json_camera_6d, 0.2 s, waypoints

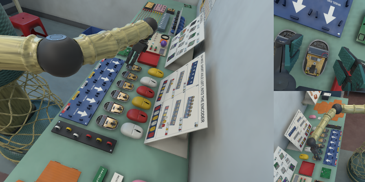R -33 -200 907, -41 54 74, 24 -71 66, 74. Camera 632, 13 -65 -75
{"arm": {"position": [-0.033, -0.200, 0.907], "rotation": [-0.878, -0.450, -0.162, 0.245, -0.715, 0.655], "gripper": 0.074}}

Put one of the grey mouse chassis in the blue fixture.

{"arm": {"position": [-0.016, -0.185, 0.920], "rotation": [-0.876, -0.453, -0.167, 0.246, -0.718, 0.651], "gripper": 0.075}}
